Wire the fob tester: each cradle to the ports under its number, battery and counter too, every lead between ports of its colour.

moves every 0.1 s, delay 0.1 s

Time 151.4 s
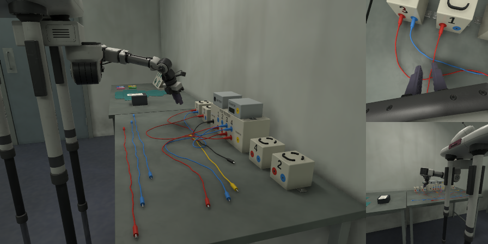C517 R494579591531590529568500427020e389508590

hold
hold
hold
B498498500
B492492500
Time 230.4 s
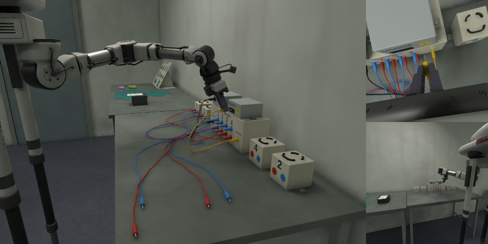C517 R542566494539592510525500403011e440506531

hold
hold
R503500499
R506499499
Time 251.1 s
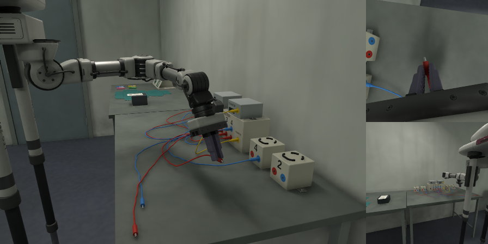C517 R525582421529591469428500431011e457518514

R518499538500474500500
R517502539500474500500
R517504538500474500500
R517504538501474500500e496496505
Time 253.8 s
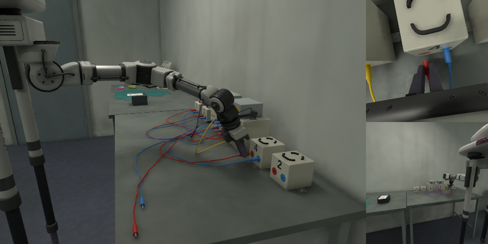C517 R556600462540591511525500403011e461527508

R508500502
R508500503
R509500503
R510500503
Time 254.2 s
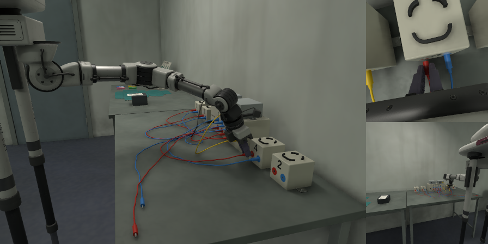C517 R558600462540591511525500403011e462528506

R509500503
hold
hold
R503500502
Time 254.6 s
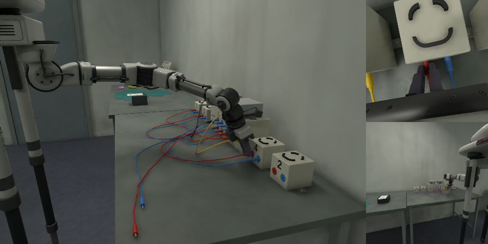C517 R559600462539591511525501403011e462528505

R499500500e498495504
R498500500
hold
hold
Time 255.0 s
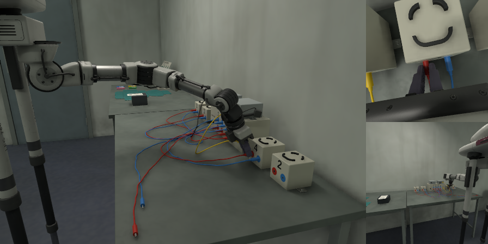C517 R559600462541591511525500403011e462527506

R499499500500500500510
hold
hold
hold
R499500500
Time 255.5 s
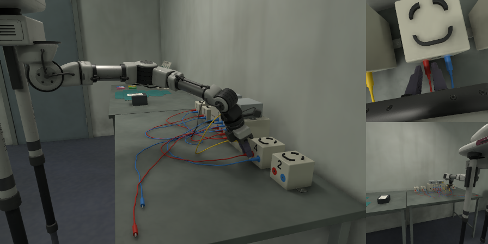C517 R559600462541591511525500403021e462527506

hold
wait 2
R497496499500501500500
R492491498500502500500
R486484496500503500500
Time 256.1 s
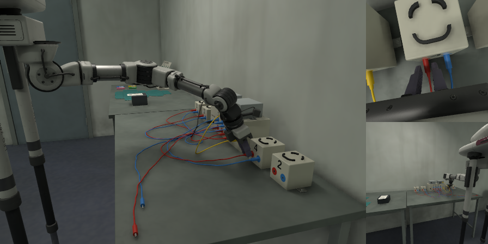C517 R558599462541591510524500403021e461526507

R481479494500504500500
R474476489500506501500
R469475483500509501500e489480515
R466479474500513500500e490482513
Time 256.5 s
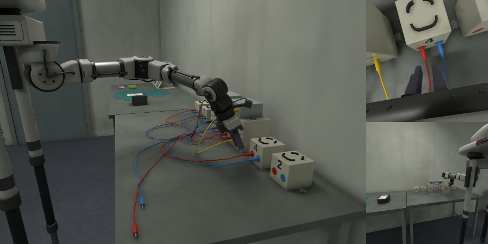C517 R546588457542591506515500401021e457519515

R463485466500516500500e492488510
R461491458500519500500e495492506
R459495453500521501500e499497501
R459496450500522501500e502497497
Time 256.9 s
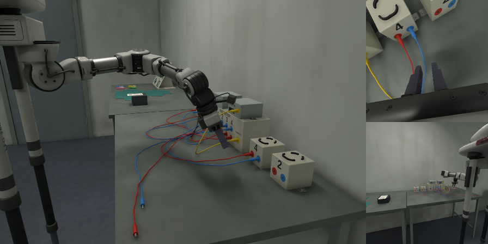C517 R529583441542591495487500401021e454515518

R459496449500522501500e505497493
R458497450500522500500e506497491
R458497450500522500500e508497488
R458499450500522501500e510500486
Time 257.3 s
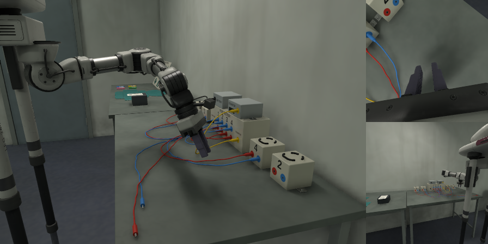C517 R511582419538591482456501410021e457514513

R459501450499522501500e512504482
R458503451499522500500e513504478
R457504451500522500500e514503476
R457504451500522500500e515504471
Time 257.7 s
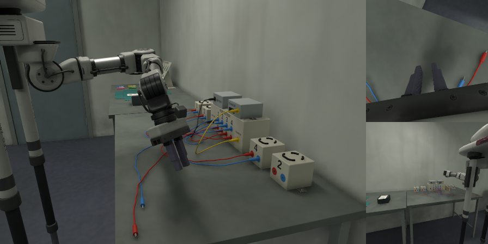C517 R495582401531591471432500426021e461515507

R459504451500522501500e515505469
R460506454499521501500e514508466
R464509458499520500500e512509467
R471515467500518500500e509510474
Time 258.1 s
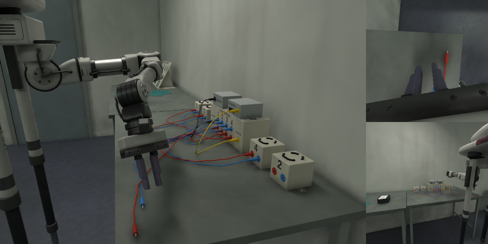C517 R476585379519591462411500455021e469517490

R479521477500515501500e506514481
R489523488500512500500e504515491
R496523495499509500500e501512497
R498519499499506500500
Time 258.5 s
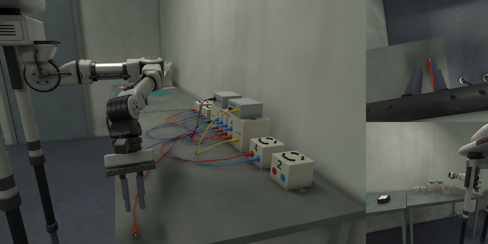C517 R469595372511591459404499472021e470523485

R499512500500503500500
R500505500500501500500
hold
hold
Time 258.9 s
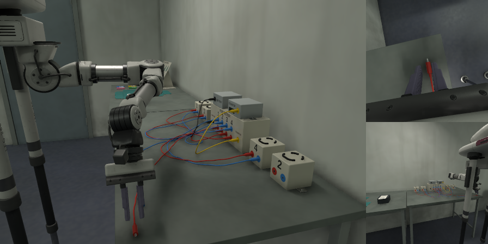C517 R469598372510591459403499475021e470525485

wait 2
R500503500
R499507500500501500500
R499512500
R499515500
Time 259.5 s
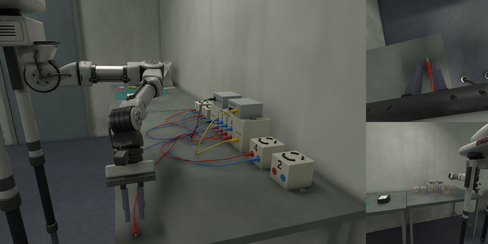C517 R469600372509591459403499476021e470527485

R499514500
R499512500500501500500
R500509500
R500505500
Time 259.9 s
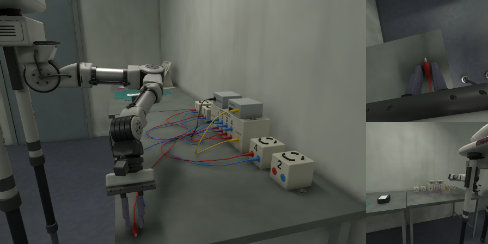C517 R469606372509591459403499477021e470530484

R500502500
hold
R500501500500500500479
hold
hold
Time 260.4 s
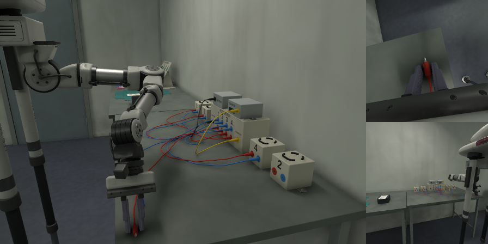C517 R469606372509590458403499477021e470531484

hold
hold
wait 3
R500496500500499500500
R500490500501498500500
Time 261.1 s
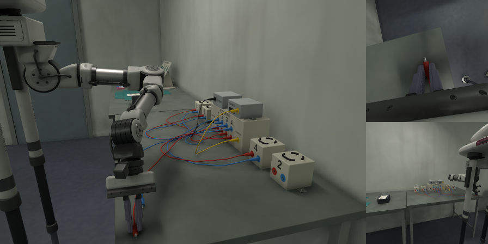C517 R469606372509590458403499477011e470531484

R500480500500497500500e501485500
R501472501500497500500
R504465503500495500500
R508463504500492500500
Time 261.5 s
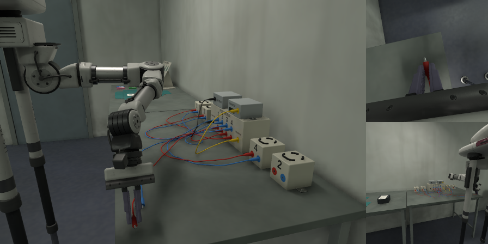C517 R469597373511591459404499472011e470524485

R516469510500488500500
R527477518500485500500e496484514
R539485525500481500500e494488518
R547491530500478500500e493491519
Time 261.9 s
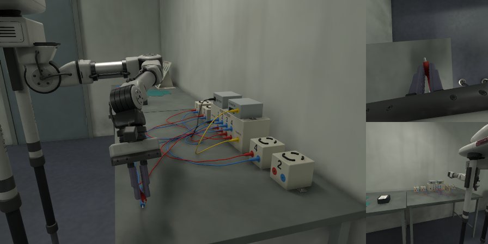C517 R478584378519591462411499454011e468517491

R550496533500476500500e493495518
R552494534500475500500e494495515
R552496534500475500500e496499510
R552498534500476499500e497500507
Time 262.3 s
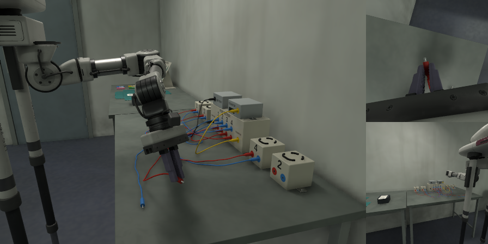C517 R497582390529591470429499429011e466516496

R552500535501476499500e498498504
R552501535501475499500
R552502534500475500500e501502498
R551504534500476500500e503503494
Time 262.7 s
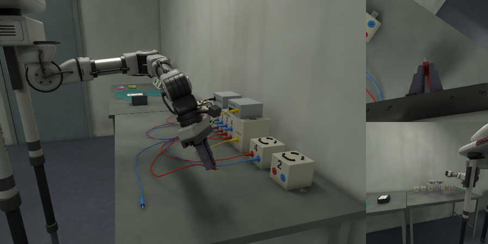C517 R520582405539591483460500409011e465516499

R550505534500476499500e504503491
R548507532500476499500e505507488
R544510529500479499500e507509484
R538514524501482499500e507511482
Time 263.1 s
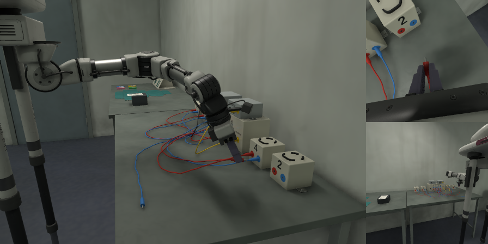C517 R542584419542591498495500400011e467518495

R530520517501485499500e506513482
R523524510500488499500e506513481
R517525506500492500500
R512523503500495500500
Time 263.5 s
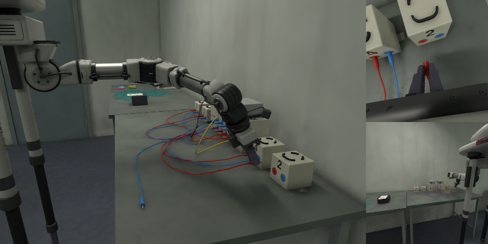C517 R556592427542590508518501402011e470523487

R508517502500496499500
R505511501
R503504501500499500500
hold
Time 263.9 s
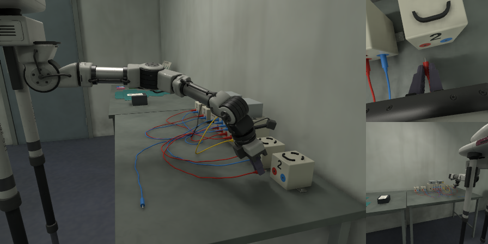C517 R560600428542590511524501403011e471528483

hold
hold
R503500499
R506500499
R509500499
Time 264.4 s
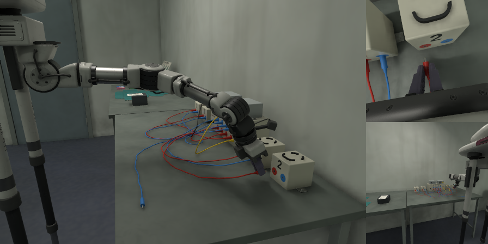C517 R560600428542590511525501403011e471528482

R511500500
R511500501
R510500501
R509499501
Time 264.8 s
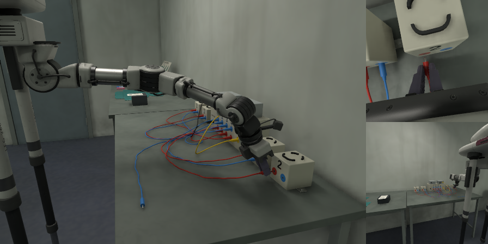C517 R565600428542590511524501403011e471530477

R508499502
R509500502
R510500503
R511500503
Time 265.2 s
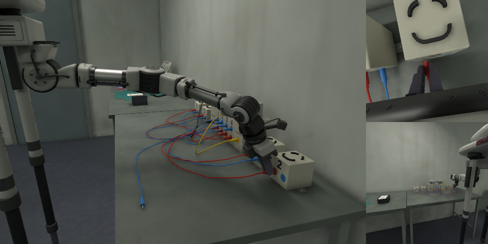C517 R567600428540591511525501403011e472530474

R512500503
hold
hold
R504500501
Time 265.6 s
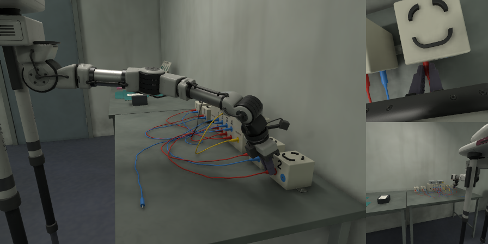C517 R568600429540591511525501403011e472531473

R500500500
R499500500e501495504
Re500496502
hold
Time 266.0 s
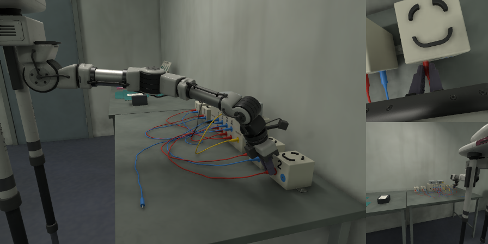C517 R568600429542590511525501403011e472530475

hold
R499500500500500500510
hold
hold
hold
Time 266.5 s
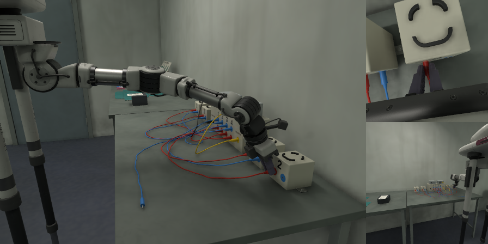C517 R568600429542590511524500403011e472530475

hold
hold
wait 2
R497496499
R492491497500501500500
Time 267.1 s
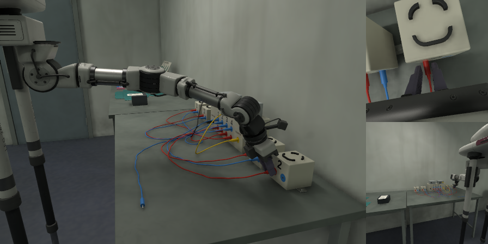C517 R568600429542590511524501403021e472530475

R486483496500503500500
R481478494500505500500
R474475492500507500500
R467475490500510501500
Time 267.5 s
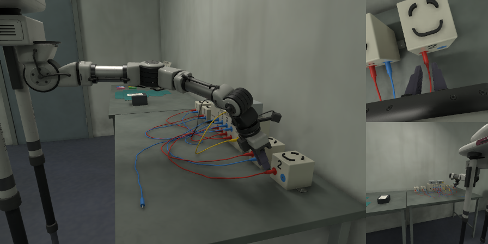C517 R559591426543590508518500402021e470524484

R460479488500514501500e490481531
R456484485500518500500e490482529
R451490484500522501500e488487530
R447494482500525501500e487493530
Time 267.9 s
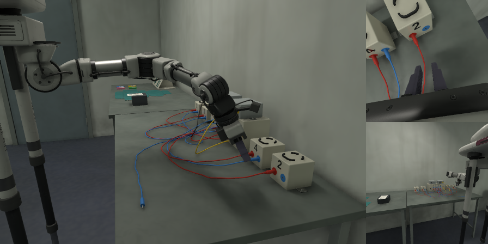C517 R540583420543590497492501400021e466517497

R445496482500526501500e487494527
R445496481500526501500e488495523
R444498481500526501500e489497520
R444499481500527501500e490498518
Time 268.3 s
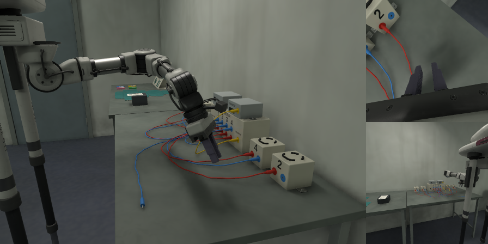C517 R517582413539590481456501410021e461515507

R445501481500527501500e492500514
R445503481500527501500e494504511
R444505482500526501500e496505507
R444506482500526501500e497502506
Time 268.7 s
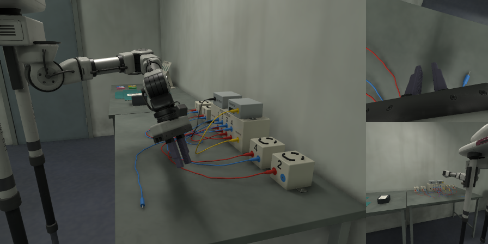C517 R496582406529591469428500431021e459515511

R448508483500525501500e500504501
R453510485500524501500e501506500
R463515488499521501500e502508497
R473522492500517501500
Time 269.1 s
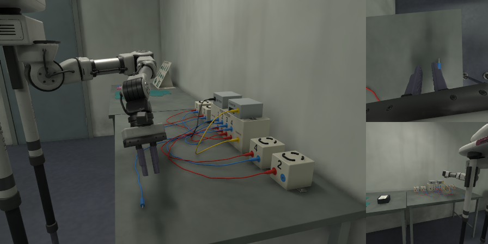C517 R472587399514591460407499464021e459518512

R485523495500513500500
R493524498500509500500
R499518499500506500500
R500512500500504500500
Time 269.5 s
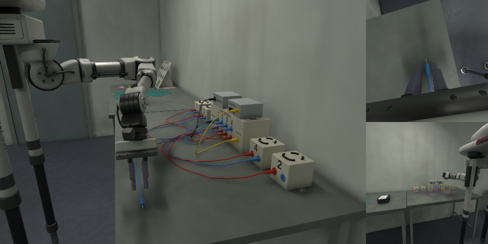C517 R468595398509591458402499478021e459522511

R500506500
hold
hold
hold
R501503501
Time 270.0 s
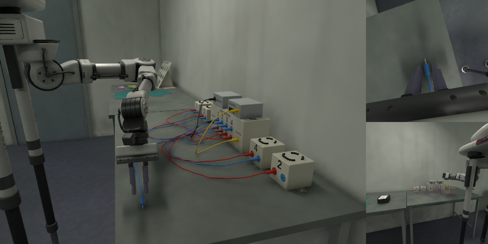C517 R468598398508591458402499480021e459524511

R501507502
R501512502
R501514503
R501514502
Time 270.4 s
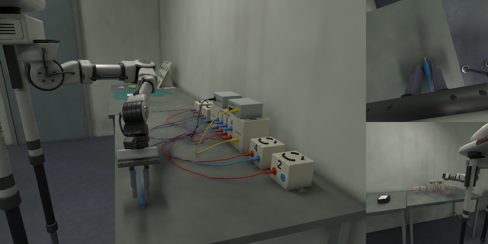C517 R468601399508590458402499480021e459526511

R501512501
R501509500
R500505500e501500499
R500502500
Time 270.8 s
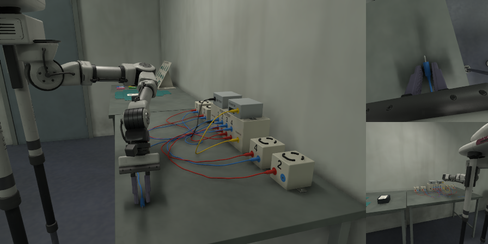C517 R469606399508591458402499480021e459530511

hold
hold
R500501500500501500479
hold
hold
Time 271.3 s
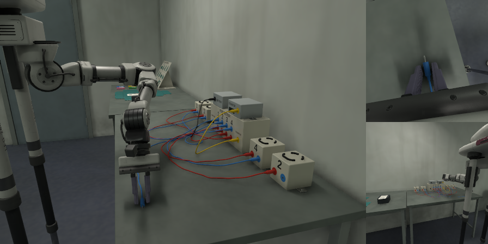C517 R469606399507590458402499481021e459529511

hold
hold
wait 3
R500496500500499500500
R500490500500498500500
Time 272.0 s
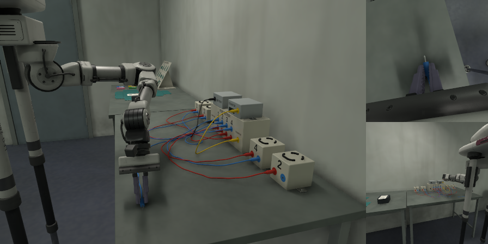C517 R469606399507590458402499481010e459529511

R501480500500497500500
R501472500500496500500
R503466501500494500500
R508464502500492500500
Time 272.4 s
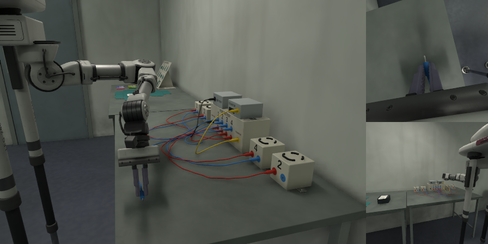C517 R469598399509590458403499477010e459525512

R518469504500489500500e499476499
R528477505500485500500
R539485507500480500500
R548491509500477500500
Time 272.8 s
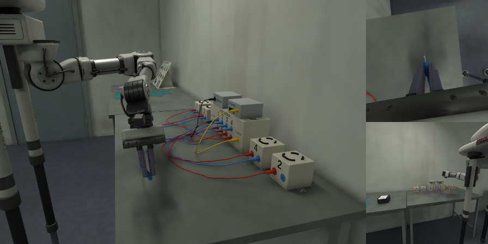C517 R476585401516591461408499461010e458517513

R553494510500476500500e504495493
R554495510500475500500e506494489
R554496510500474499500e508498486
R554497510500474499500e509499484
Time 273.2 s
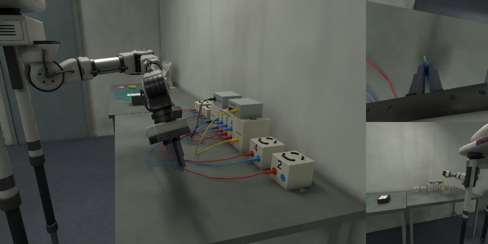C517 R498582405528591469427499432010e460515510

R554499511500475499500e510499481
R554501511500475500500e511500478
R553503511500475500500
R553504511500475499500
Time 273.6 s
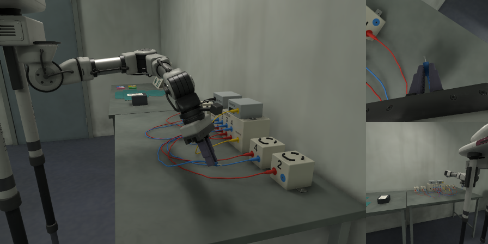C517 R522582409538591482458499409010e464515502

R552506511501475499500e512507470
R551507511501475499500e511505467
R546510510500478499500e511509466
R539514508500481500500e508512468
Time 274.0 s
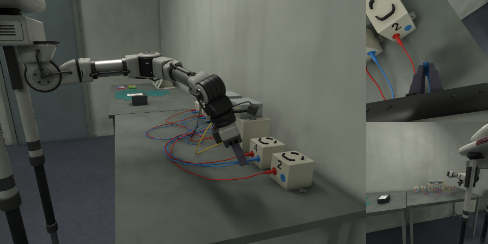C517 R547585414542591499498500400010e470519485

R531520507500485500500e507514471
R524525506501488499500e504517475
R517526505501492499500e503517480
R512524503500494499500e502513484
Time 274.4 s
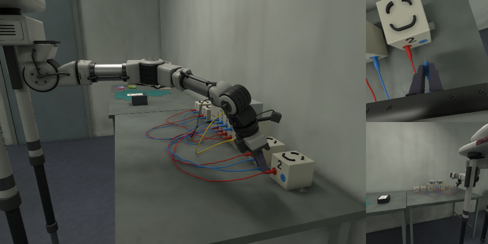C517 R559593417542591509520501402010e472526474

R508517502500496499500e501509489
R505511501500498500500
R502506501500499500500
hold
